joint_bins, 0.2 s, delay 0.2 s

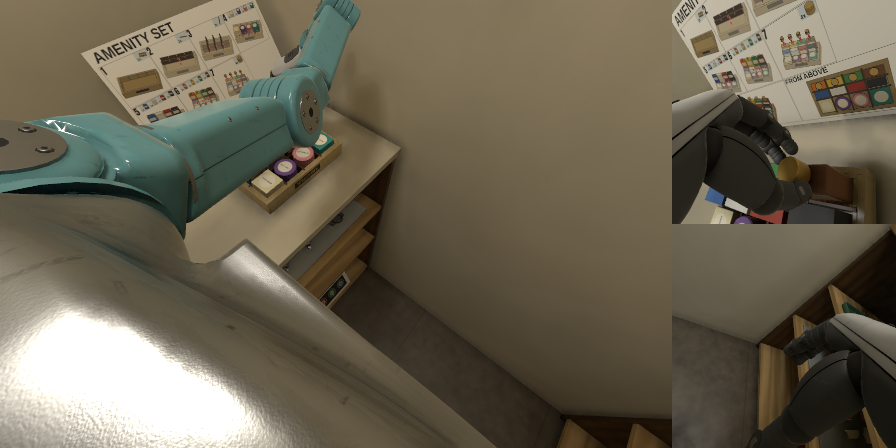R joints -46 -1 9 104 -22 -22 42, 138 -321 684, 0 0 -100, 88 -48 0, 96, tips 15 -12 123, 21 106 124, 4 106 125. L joints 65 14 25 38 -53 -104 96, 511 530 975, -1 0 -100, 63 -77 -1, 28, tips 15 -25 125, 23 -68 125, 6 -68 125. Torso joints 380. Base. Head 40 58. Camera 98 44 1422, 40 34 -85, 65 -76 0

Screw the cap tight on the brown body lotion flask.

128 128 128 128 128 128 128 255 128 128 128 128 128 128 128 128 128 124 126 127 136 128 127 123 56 128 123 128 128 130 129 128 132 128 128 128 128 128 128 128
